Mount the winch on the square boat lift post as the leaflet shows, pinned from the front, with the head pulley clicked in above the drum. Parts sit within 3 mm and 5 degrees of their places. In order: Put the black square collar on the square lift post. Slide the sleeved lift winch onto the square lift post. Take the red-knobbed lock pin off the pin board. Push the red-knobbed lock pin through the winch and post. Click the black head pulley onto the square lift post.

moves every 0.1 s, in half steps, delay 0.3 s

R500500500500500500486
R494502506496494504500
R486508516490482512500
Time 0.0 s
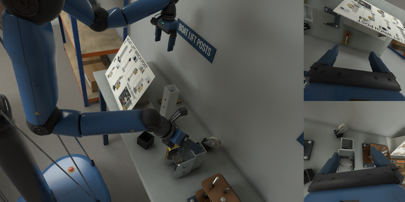C543 R557672376572568512550460424094e435629361 L531632493500600500445500584094e457598472

R478514530482468520500
R468518540474452526500
R458522546468438528500
R450522548464424528500
R446522548462416526500
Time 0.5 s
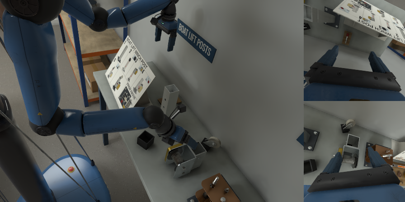C543 R553674381562577516568459439080e437629361 L531633493500600500445500584094e458598472

R444520546464412522500
R446516540468410518500
R446514536472408514500
R448514534474406512500
R450514530474408510500
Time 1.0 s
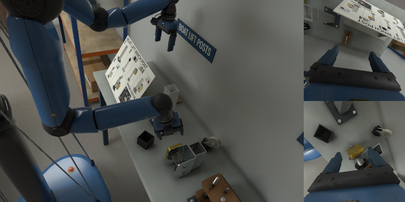C543 R539680394527594520594470518080e446630362 L531633493500600500445500584094e458598472

R452512528476408508500
R454510526478406506500
R456510524480406506500
R458510522482406508500
R462508522482406506500
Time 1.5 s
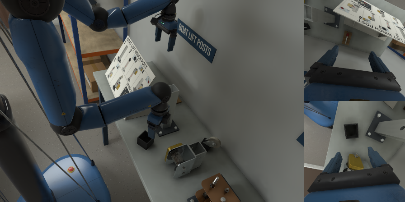C543 R525684403505600508543491590080e450630363 L531633493500600500445500584094e458598472

R464508522482406506500
R464510520480406506500
R468510520480406506500
R470510520478406508500
R474508520478406508500
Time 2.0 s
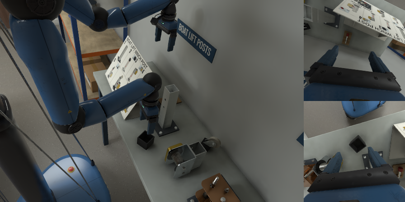C543 R514686409500599490455509589080e452630365 L531633493500600500445500584094e458598472

R476508518478406506500
R480510518476408506500
R482512520472408506500
R486512520470408504500
R492514518468412502500
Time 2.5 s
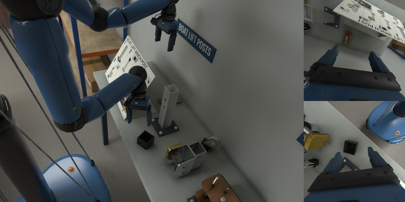C543 R507689414512595472403516516080e452630366 L531633493500600500445500584094e458598472

R496516516468418500500
R502522512472430498500
R508528504476448498500
R512528498484468498500
R512524494
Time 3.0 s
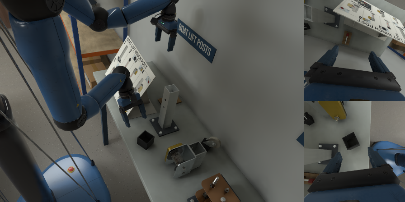C543 R504693419537586465424506435080e452630367 L531633493500600500445500584094e458598472

R508516492
hold
hold
hold
hold
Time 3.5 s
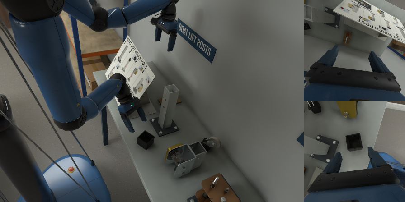C543 R507700418545582465439500421080e452630368 L531633493500600500445500584094e458598472

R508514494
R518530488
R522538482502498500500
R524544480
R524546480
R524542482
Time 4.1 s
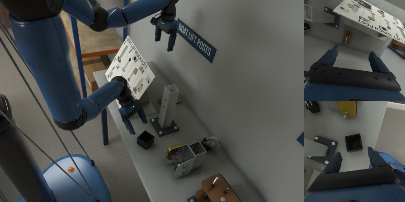C543 R509703417545582465439500421080e452630368 L531633493500600500445500584094e458598472

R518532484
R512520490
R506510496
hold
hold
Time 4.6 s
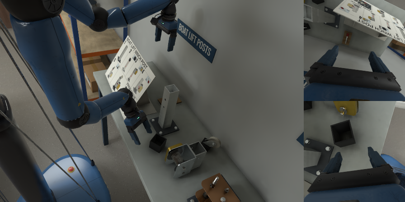C543 R515715412545582466439500421080e454630370 L531633493500600500445500584094e458598472

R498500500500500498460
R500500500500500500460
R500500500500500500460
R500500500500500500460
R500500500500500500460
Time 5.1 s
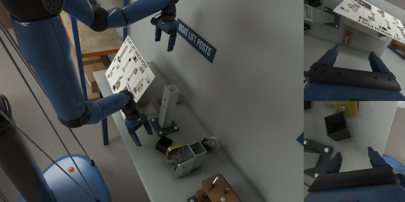C543 R516716411546582466439501421080e454630370 L531633493500600500445500584094e458598472

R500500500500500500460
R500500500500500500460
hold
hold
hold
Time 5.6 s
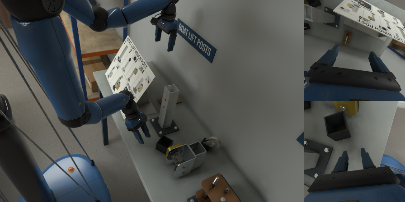C543 R516716411546582466439501421040e454630370 L531633493500600500445500584094e458598472

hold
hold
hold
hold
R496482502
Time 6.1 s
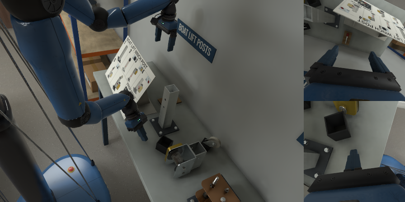C543 R516716411546582466439501421000e454630370 L531633493500600500445500584094e458598472

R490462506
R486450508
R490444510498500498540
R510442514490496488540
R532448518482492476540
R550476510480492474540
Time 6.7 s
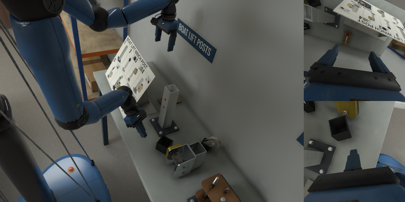C543 R515709412546582466439501420000e452630368 L531633493500600500445500584094e458598472

R556504500484494478540
R542514494490496486540
R522514492496498496540
R508508492500500500528 L498498498
hold
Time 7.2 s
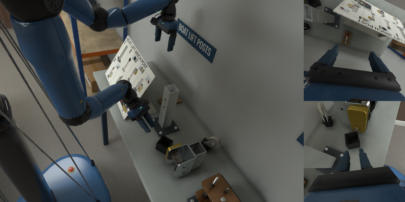C543 R524700415561567459444500417038e455630373 L531633493500600500445500584094e458598472

hold
hold
hold
R512512494500498500500
R522524484
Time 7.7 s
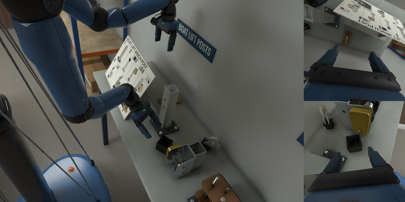C543 R527702414563566458444500417080e456629375 L531632493500600500445500584094e457598472

R530532478500498500500
R534536476502496500500
R534536476
R532534478
R526526484
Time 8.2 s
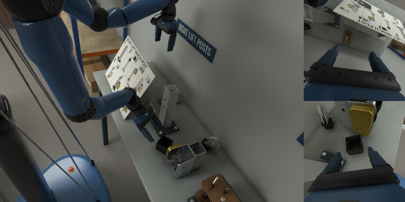C543 R531707411563566459446500416080e458629376 L531632493500600500445500584094e457598472

R516518488
R508508496
hold
hold
R498498498500500500460
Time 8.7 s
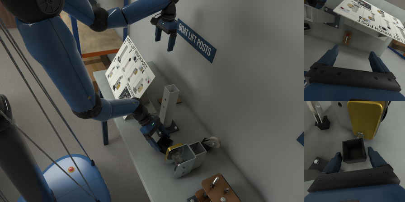C543 R539715406564566460447500415080e462628379 L531633493500600500445500584094e457598472

R500500498500500500460
R500502500500500500460
R500500500
R500498500500500500460
R500500500500500500460
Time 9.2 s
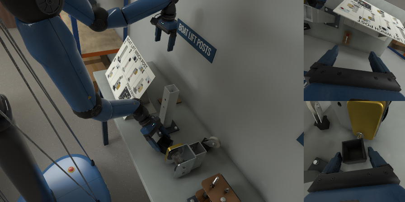C543 R539716405564566460447500415080e463628379 L531632493500600500445500584094e457598472

R500500500500500500490
R500500500500500500490
R500500500500500500490
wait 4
R500480500
R500458500
R498438500
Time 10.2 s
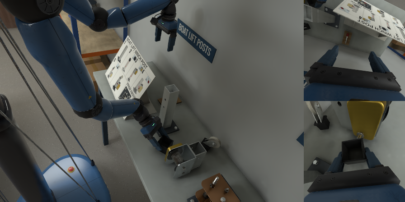C543 R539716405564566460447500415063e463628379 L531632493500600500445500584094e457598472

R498420500
R500406506500494500500
R502396510500488500500
R504392512500484500500
R508392512500480502500
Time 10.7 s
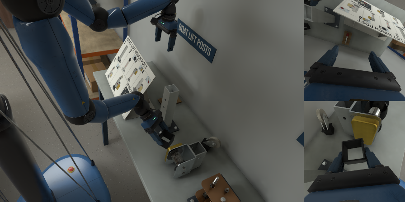C543 R539703406564566460447501415063e457630372 L531633493500600500445500584094e457598472

R510392510500476502500
R510390510500474500500
R510392516500470498500
R510394528500464498500
R508402548498456498500
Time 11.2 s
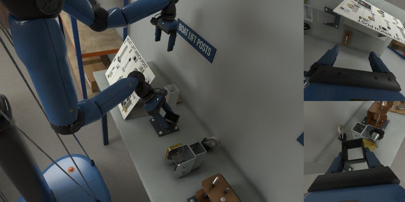C543 R540673409568568473462501407062e450630363 L531633493500600500445500584094e457598472

R506412568498448498500
R502432590500440496500
R498456602500436496500
R494488592500444498500
R494514570502458498500
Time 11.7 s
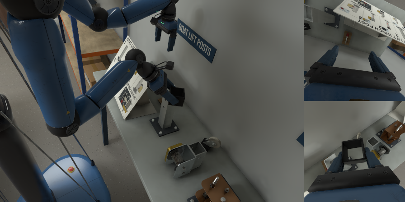C543 R542646420574567500500500400062e449630362 L531632493500600500445500584094e457598472

R496528538502478498500
R498530512
R498526500
R500518500
R500510500
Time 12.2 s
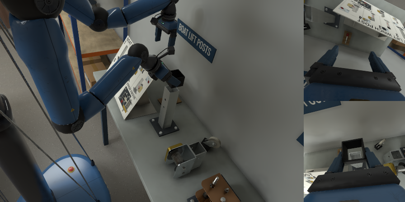C543 R541643440569565532542499409063e451630365 L531633493500600500445500584094e457598472

hold
hold
hold
hold
hold
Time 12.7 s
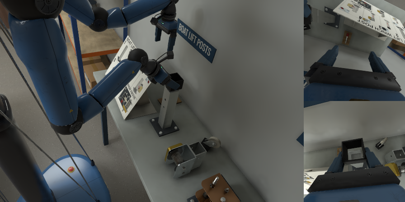C543 R541647441569565532542500409063e450630364 L531633493500600500445500584094e457598472

hold
R498502498500498500500
R496506498500496502500
R496508498
R498510498
R500510500
R500510500
R500510500
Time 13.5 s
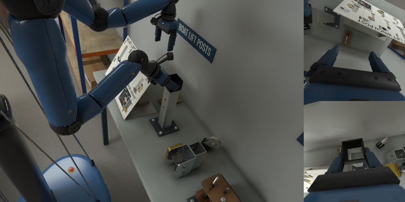C543 R541649440567566533544500410063e450630363 L531633493500600500445500584094e457598472

R500510500
R500510500
R498510500
R498510500
R500506500
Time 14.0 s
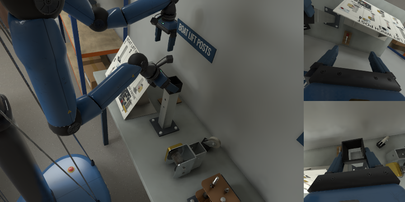C543 R541652440567566533544500410063e449630363 L531633493500600500445500584094e457598472

hold
hold
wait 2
R498518500
R498540500
R500560498
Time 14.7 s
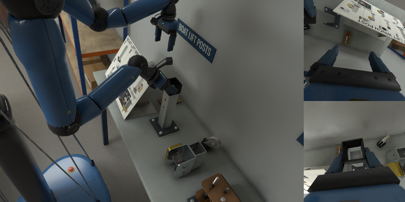C543 R541654440567566533544500410063e449630362 L531633493500600500445500584094e457598472

R500572498
R498578500
R498580500
R498580500
R500580500
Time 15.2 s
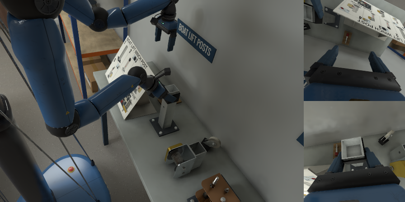C543 R541669440568566533544500410062e448630361 L531632493500600500445500584094e457598472

R500580500
R498580500
R498580500
R498580500
R498572498
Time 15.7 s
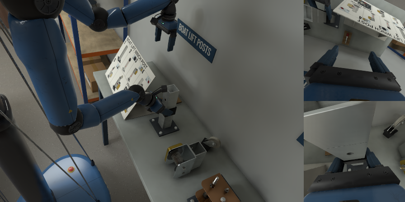C543 R541692441568566533544500410062e450630363 L531632493500600500445500584094e457598472

R498562500
R498546500
R500528500500500502516
R500514500
hold
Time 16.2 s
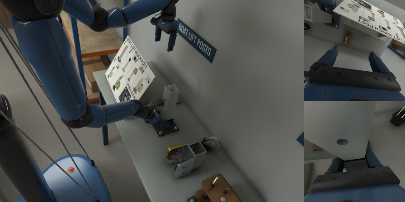C543 R541712441568566533544500410062e456630370 L531633493500600500445500584094e457598472

hold
hold
hold
hold
hold
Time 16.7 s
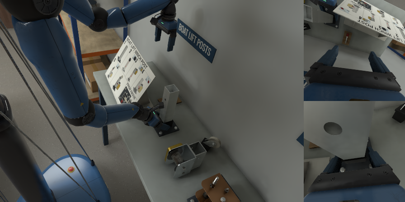C543 R541714440567566533544500410078e458629372 L531632493500600500445500584094e457598472

hold
hold
R492480496 L486500508502498492500
R484460492 L468500520506494482500
R476446488 L446498528508492476500
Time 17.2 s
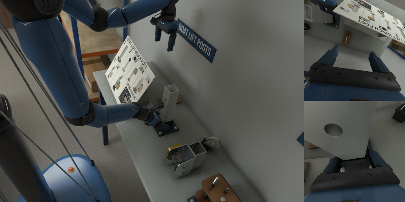C543 R541714441567566533544500410078e458629372 L531632493500600500445500584094e457598472

R470436484500498500506 L430494532510490472500
R452438470498494510500 L418492536512490470500
R440446452498492522500 L412490540514488470500
R460450428500496526500 L408490542514486470500
R496452410504508524500 L408488542514486470500
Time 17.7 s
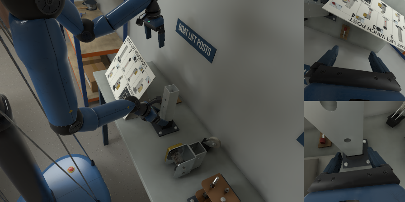C543 R535702437566568534545501411078e450630363 L518632499520598508440506580094e443611471

R530456406506536524500 L416488538512486472500
R554462408506568522500 L426490534510486476500
R570468424504588520500 L444492528508490484500
R578474442504598520500 L464494518506494490500
R584478454504604516500 L484498510
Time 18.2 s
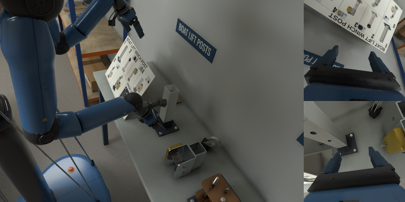C543 R532688415553580528529514405084e436629353 L493628510545586523433515573094e415626466

R584482462500604514500 L498502504502498498500
R584484466488600510500
R580486466478592506500
R566494464474572504500
R550504462472548502500
